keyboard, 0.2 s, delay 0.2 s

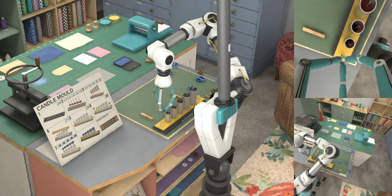R 85 1283 1846, 1 100 0, 67 0 -75, 10, tips 0 -10 199, 11 7 200, -10 6 200. Base. Camera 2275, 0 55 83, 100 -1 0

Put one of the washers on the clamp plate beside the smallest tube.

> f9 x10
